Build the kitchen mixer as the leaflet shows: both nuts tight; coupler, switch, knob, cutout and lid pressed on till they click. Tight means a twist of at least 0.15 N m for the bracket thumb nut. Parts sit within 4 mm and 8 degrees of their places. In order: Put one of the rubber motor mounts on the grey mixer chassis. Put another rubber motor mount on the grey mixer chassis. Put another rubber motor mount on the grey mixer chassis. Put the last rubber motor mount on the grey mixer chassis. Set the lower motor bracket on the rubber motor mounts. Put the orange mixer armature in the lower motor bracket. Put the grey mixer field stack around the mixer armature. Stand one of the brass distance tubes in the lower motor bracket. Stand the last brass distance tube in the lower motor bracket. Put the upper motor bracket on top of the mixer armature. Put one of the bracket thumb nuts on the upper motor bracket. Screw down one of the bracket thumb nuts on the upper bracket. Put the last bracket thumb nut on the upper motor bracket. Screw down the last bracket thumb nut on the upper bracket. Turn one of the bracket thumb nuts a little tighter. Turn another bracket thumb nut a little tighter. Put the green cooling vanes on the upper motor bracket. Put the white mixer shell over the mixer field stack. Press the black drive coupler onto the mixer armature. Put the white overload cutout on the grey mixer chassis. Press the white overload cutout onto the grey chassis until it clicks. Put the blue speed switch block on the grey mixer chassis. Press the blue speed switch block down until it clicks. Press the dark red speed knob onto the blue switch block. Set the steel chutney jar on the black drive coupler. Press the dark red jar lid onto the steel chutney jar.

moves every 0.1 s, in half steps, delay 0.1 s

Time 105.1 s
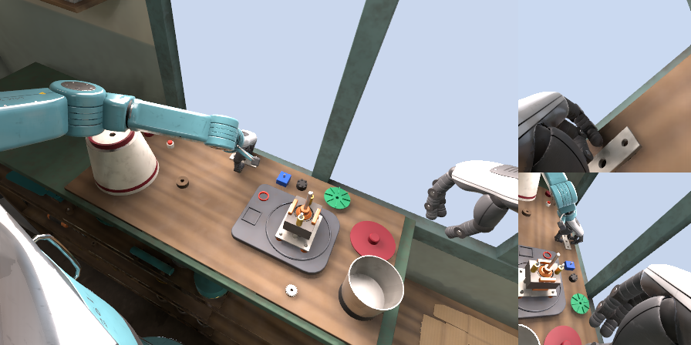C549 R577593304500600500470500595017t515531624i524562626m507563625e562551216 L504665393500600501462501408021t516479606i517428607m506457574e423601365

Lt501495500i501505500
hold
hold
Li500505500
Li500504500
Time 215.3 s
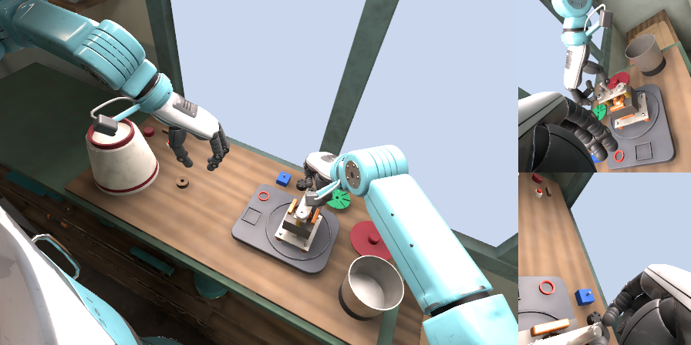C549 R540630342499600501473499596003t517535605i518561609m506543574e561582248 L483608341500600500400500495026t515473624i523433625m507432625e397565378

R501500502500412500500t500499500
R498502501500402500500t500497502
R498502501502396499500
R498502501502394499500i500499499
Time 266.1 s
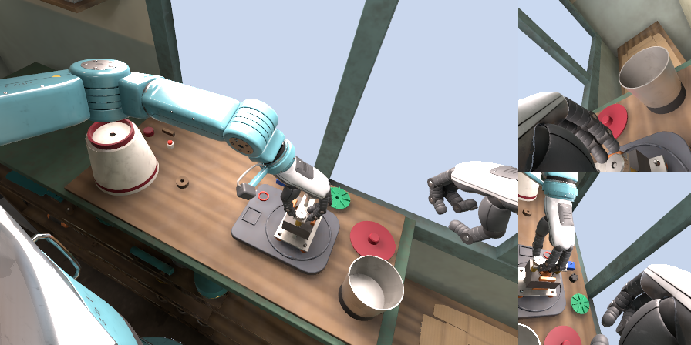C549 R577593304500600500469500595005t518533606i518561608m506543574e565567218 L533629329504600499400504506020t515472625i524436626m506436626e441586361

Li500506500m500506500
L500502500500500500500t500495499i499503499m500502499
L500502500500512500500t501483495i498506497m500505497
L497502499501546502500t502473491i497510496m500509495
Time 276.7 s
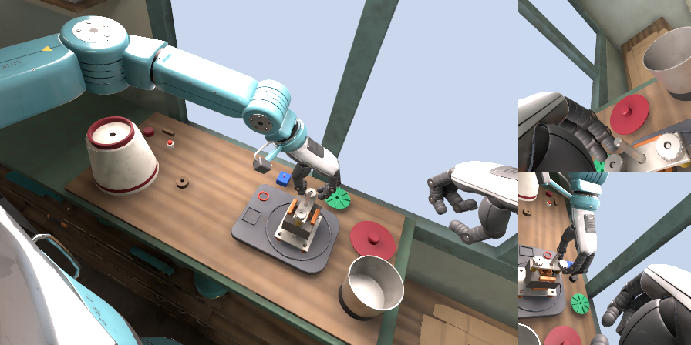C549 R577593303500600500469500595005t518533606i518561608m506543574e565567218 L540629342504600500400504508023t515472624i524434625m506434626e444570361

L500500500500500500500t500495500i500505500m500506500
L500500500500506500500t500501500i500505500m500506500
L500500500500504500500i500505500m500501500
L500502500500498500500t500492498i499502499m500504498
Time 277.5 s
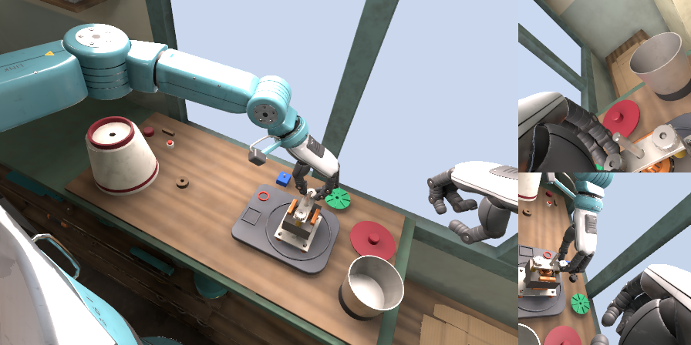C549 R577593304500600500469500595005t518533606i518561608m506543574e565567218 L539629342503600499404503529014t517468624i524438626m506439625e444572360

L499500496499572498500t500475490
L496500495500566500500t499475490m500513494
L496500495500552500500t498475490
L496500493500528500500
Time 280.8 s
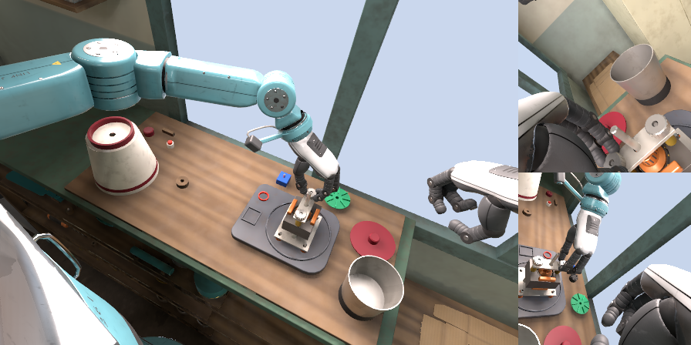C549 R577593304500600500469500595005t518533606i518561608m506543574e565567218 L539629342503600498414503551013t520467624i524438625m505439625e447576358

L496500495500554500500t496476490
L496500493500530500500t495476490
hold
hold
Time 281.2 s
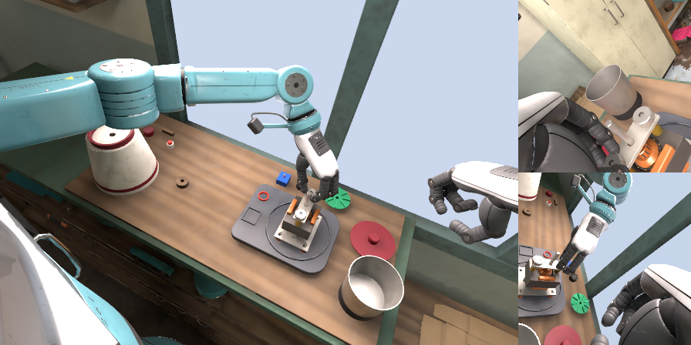C549 R577593304500600500469500595005t518533606i518561608m506543574e565567218 L539629342503600496433505574013t520467624i524438625m505439625e455578348

L496500495t494476491m501511495
Lt497479492i498512496m500510495
Lt497490497i499505498m500505498
Lt501500500i500499500m499500500
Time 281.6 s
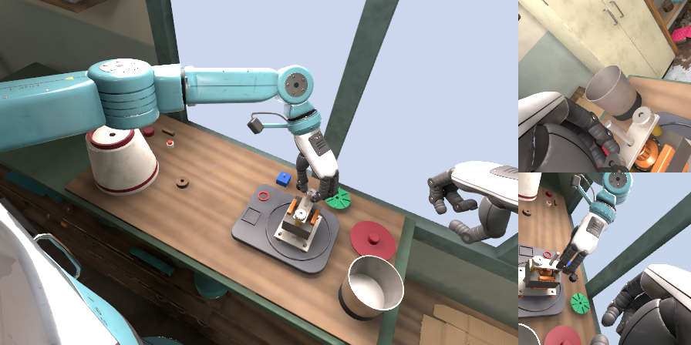C549 R577593304500600500469500595005t518533606i518561608m506543574e565567218 L539629342503600497433505574013t520467624i524438625m505439625e455578348

L497500497501480502500t500501500m500499500
L499500498503452501500t501501500i500498500m500498500
L500500500502436499500t501501499i500497500m501498499e446484560
L501500502500430500500t500502499i500496500m500497499
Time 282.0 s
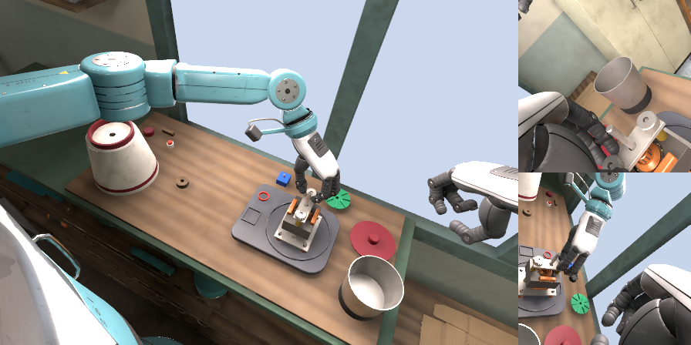C549 R577593304500600500469500595005t518533606i518561608m506543574e565567218 L539629341503600498419503559018t520469624i524437625m505437625e451578353

L503500501500428500500i500498500
L502500499499428498500
L502498499499450498500t498502501m501499501
Lt497502501i500499501m501499501
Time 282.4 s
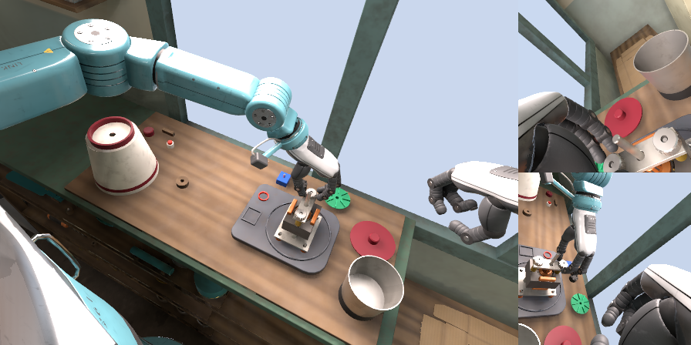C549 R577593303500600500469500595005t518533606i518561608m506543574e565567218 L540629342504600500401504513022t520471623i524434625m505434624e445571360

Lt497502501m501499501
Lt497501500m501499500
L500500500499500498500
hold
hold
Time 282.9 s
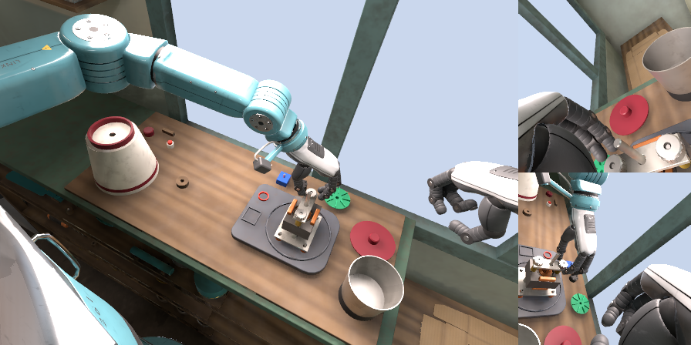C549 R577593304500600500469500595005t518533606i518561608m506543574e565566218 L540629342504600499400504509026t516473624i524433626m506433625e444569361

L498502501501498502500t500496500i500506499m500504500
L498502501501496502500
L500500500500500500500t500496500i500506500m500504500
L500498500500504500500t500499500i500502500m500504500
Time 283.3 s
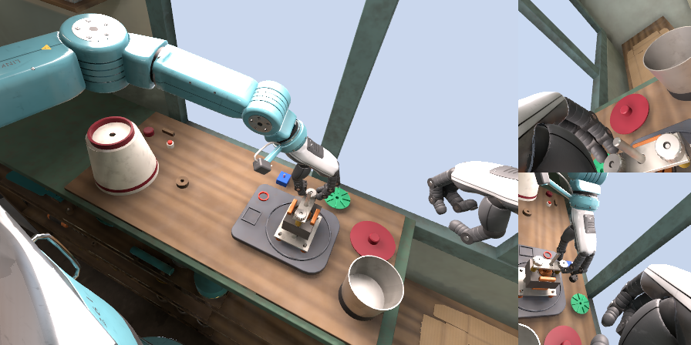C549 R577593304500600500469500595005t518533606i518561608m506543574e565566218 L540629342504600500400504507020t516471624i524437625m506435625e444569361

L500500500500502500500t500501500i500499500m500504500
Lt500499500i500501500m501500500
L499500498500524500500t500489497i499507498m500503498
L497500499500552500500t501480494i498511497m499507497
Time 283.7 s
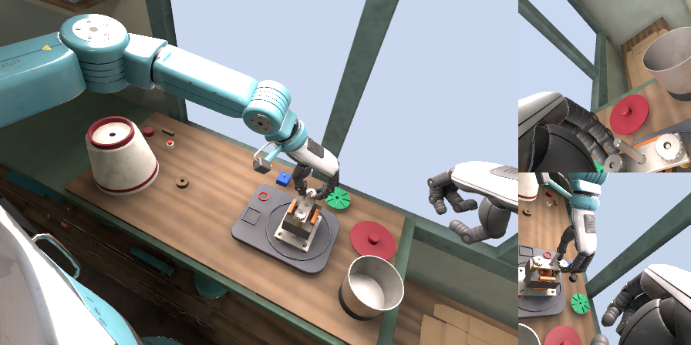C549 R577593304500600500469500595005t518533606i518561608m506543574e565566218 L540629342504600500400504508019t515472625i524437625m506438625e444569361

L498500501500570500500t501484495i499509497
L498500501500574500500t501483495i498510497m500508497
L497500499500572500500
L497500497500564500500t497484495
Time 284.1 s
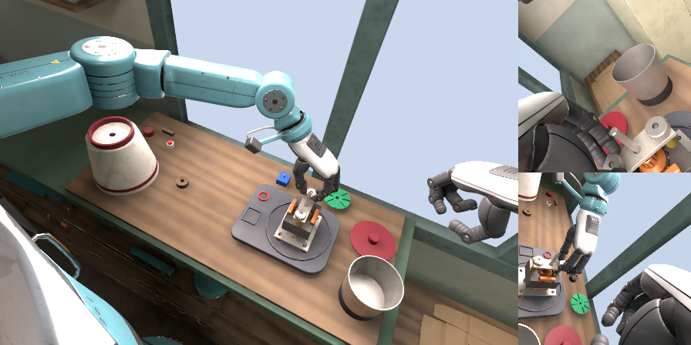C549 R577593304500600500469500595005t518533606i518561608m506543574e565566218 L539629342503600498413504549014t519468624i524439625m505439625e447577357

L494500496500546500500t495482493i498512495m500508496
L497500497502522499500t494485495i499509497m500508497
L497500499t494482494i499509497m500509496
Lt496480492m500511495
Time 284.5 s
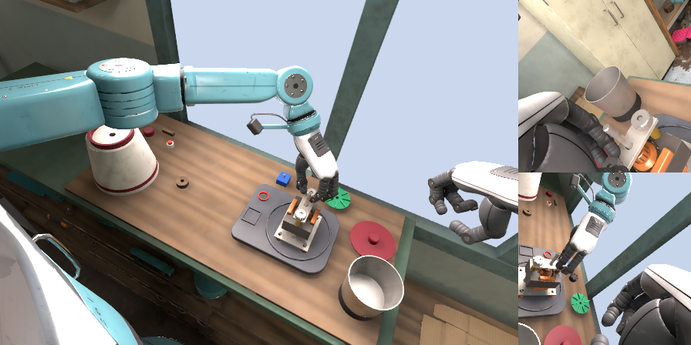C549 R577593303500600500469500595005t518533606i518561608m506543574e565566218 L539629341503600496434505575012t519467624i523442624m506438625e455578348

Lt496477491i499507497m500513494
Lt496478491
hold
Lt497489496i499503499m499507497
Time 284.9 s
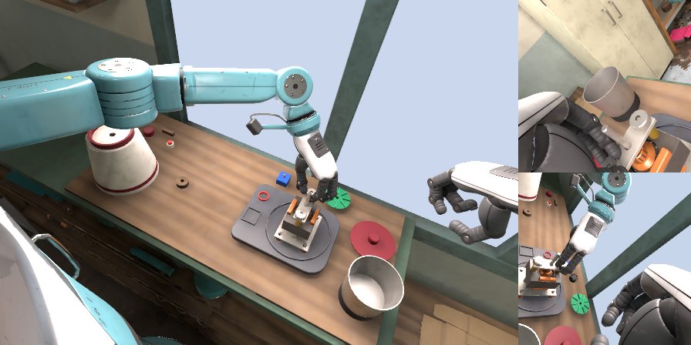C549 R577593303500600500469500595005t518533606i518561608m506543574e565566218 L539629341503600497434504575011t518466624i524444624m507437625e455578349

Lt500501500i500500501m499500500
L501500504500484500500i500499500m500499500
L501500504500458500500t500501500i500499500m500499500
L501500504500438500500t499501500i500498500m500498500e450488559
L504500505500430500500t500502500i500497500m500498500
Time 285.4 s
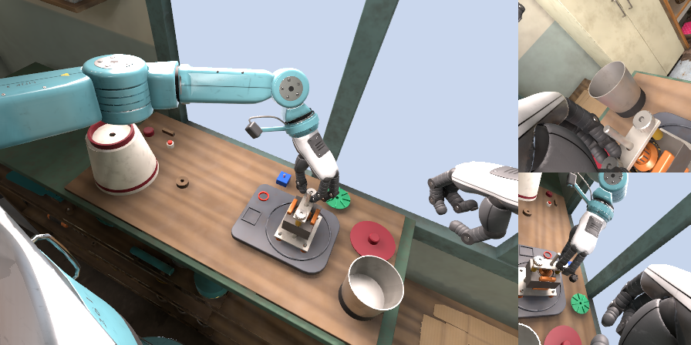C549 R577593303500600500469500595005t518533606i518561608m506543574e565566218 L539629341503600498424503565015t519468624i524442625m506435626e451578353

L503500503500428500500t500504500i499497500m500497500
L503500503499426498500i499498499
L501500502499444498500m500500499
L500500500497474499500t500500499
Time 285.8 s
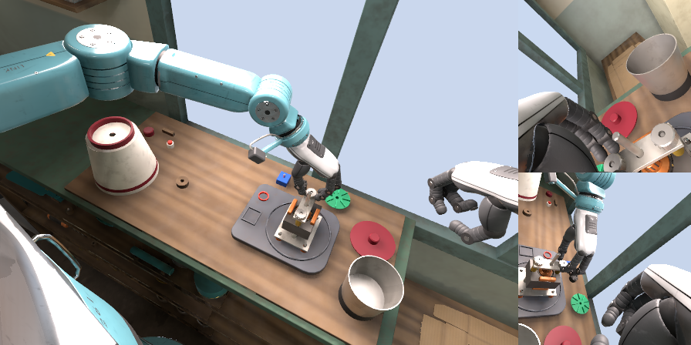C549 R577593303500600500469500595005t518533606i518561608m506543574e565567218 L540629342503600500402503520022t519472624i524437625m506432626e445571360

Lt500499500m500501500
L500500500i500501499
hold
Lt496500501i500496501m500503500
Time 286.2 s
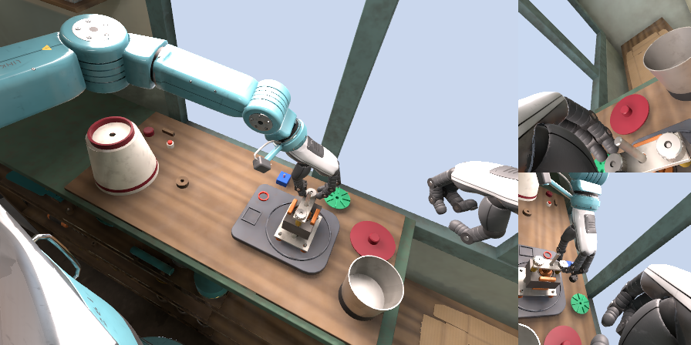C549 R577593303500600500469500595005t518533606i518561608m506543574e565567218 L540629342504600499400504508022t519471624i524437624m506433625e444569361

L500500500500498500500t496497501m500505500
L500500500500496500500t497496500i500496501m500505500
L500500500500500500500t499494500m500505500
L500500500500506500500t500499500m500505500
L500500500500502500500t500493498i500502500m500503499
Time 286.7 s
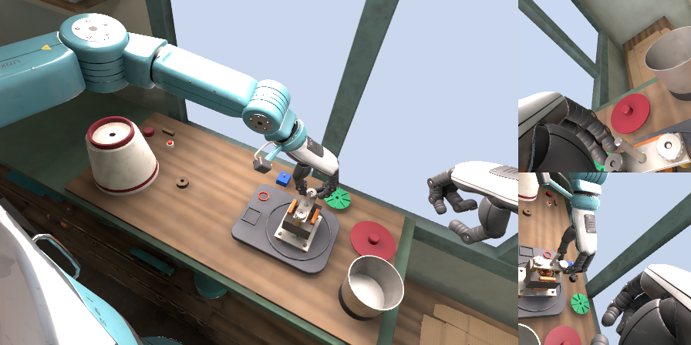C549 R577593304500600500469500595005t518533606i518561608m506543574e565567218 L540629342504600499400504507020t515470625i524432625m506438626e444569361

L499502498500502500500t501482494i499507499m500507496
L499502498500526500500t503473489i499511497m499511494
L501500497500554500500t503473489i499510497m499513494
L501500497500570500500i499510497m500514494
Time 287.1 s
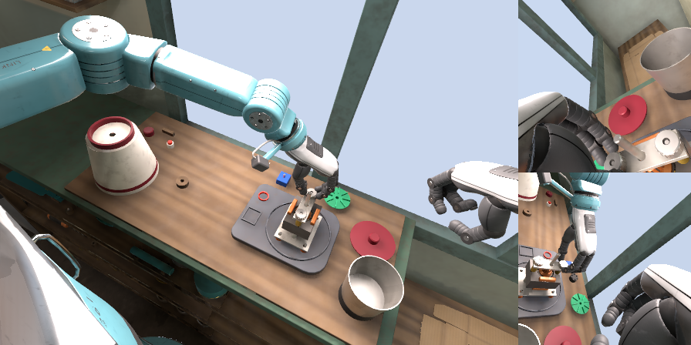C549 R577593304500600500469500595005t518533606i518561608m506543574e565567218 L539629342504600499401504515015t516467624i523436625m506438625e444570361

L501500496500574500500t500475490m500513494
L498498494500570500500
L497498491500564500500t494476490i498512496m500511495
L497498491498546501500
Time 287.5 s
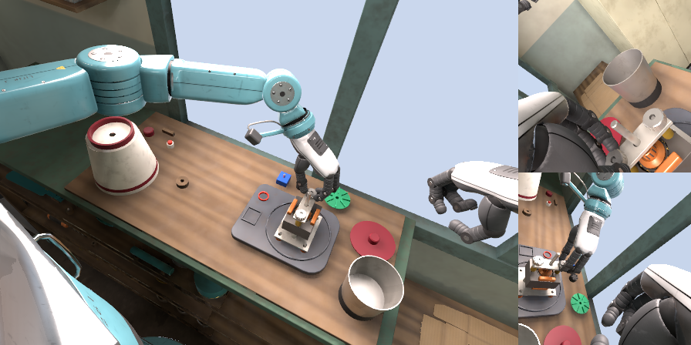C549 R577593304500600500469500595005t518533606i518561608m506543574e565567218 L540629343503600498420504560013t522465624i524435625m505441625e450578355

L496500489
Lt493477491i499514496m501509496
L494500489501504502500
hold
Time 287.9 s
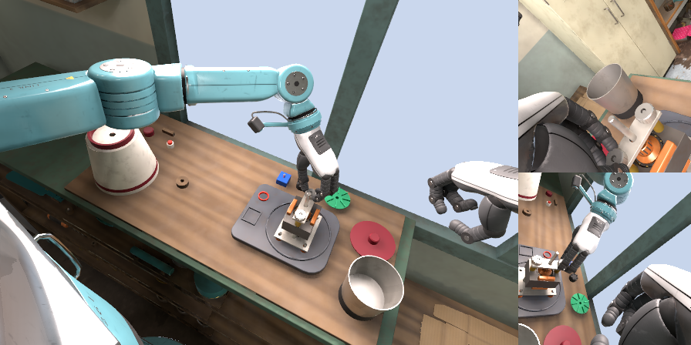C549 R577593304500600500469500595005t518533606i518561608m506543574e565567218 L540629343503600497433505574012t520465624i523434625m505442624e456578348

L494502489
Lt500480492i498512496m500507496
Lt500491497i499505499m500503499
L495502491499500503500t503501500i500499500m500499500
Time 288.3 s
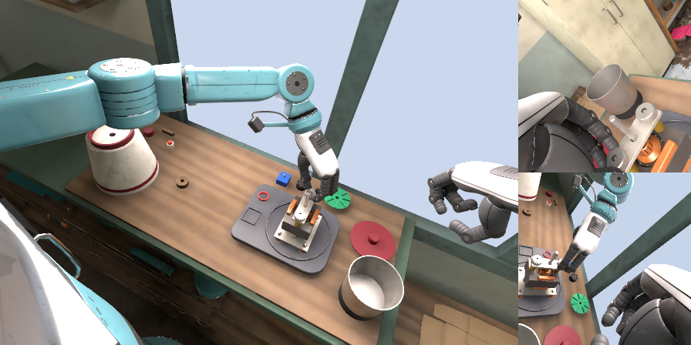C549 R577593304500600500469500595005t518533606i518561608m506543574e565567218 L540629343504600497434504575010t511463623i524434625m506443624e456578348

L496502493499480503500t504503501
L496502495501456502500t504503500i500498500m500497500
L496502495501440502500t504502500i500497500m500497500e446488560
L498500494498434501500t503503500i500495500m500496500
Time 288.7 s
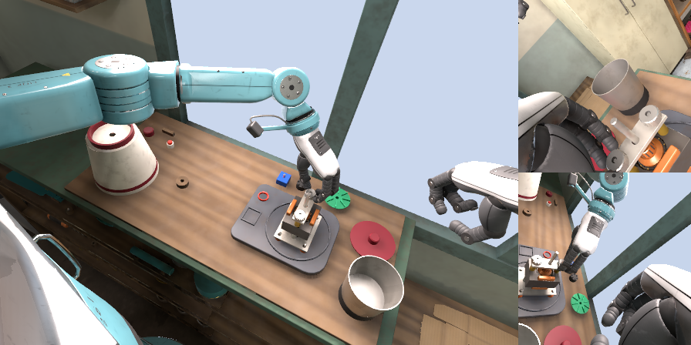C549 R577593304500600500469500595005t518533606i518561608m506543574e565567218 L540629343503600499420503560016t512467624i524433625m506440624e449577356

L500500494498430501500t502503500i500497500m500496500
L501500496499428498500t502502500i500501500
L501498497499444498500i500503500
Li500504500m500501500
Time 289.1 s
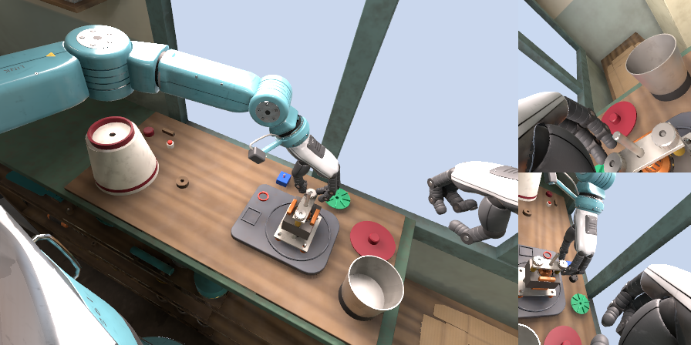C549 R577593303500600500469500595005t518533606i518561608m506543574e565567218 L540629342503600500402503520023t514471624i524430625m506436624e445571360

Li500503500
hold
Lt500498500
L500500500500498500500t501502501i500502501m501501501
